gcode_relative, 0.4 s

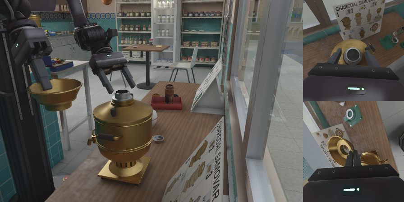R 517 -284 370, 48 -10 -87, -85 18 -49, 3. L 571 -56 316, 68 -24 -70, -33 -94 0, 74. Base. Camera 989 -625 522, -45 83 -34, 88 48 0

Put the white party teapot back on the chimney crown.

T1 G91 G1 X3.2 Y75.5 Z5.5 A-0.1 B-0.1 C9.4 S0.3
T2 G91 G1 X-16.8 Y38.1 Z30.1 A-0.7 B-1.1 C-2.4 S42.5
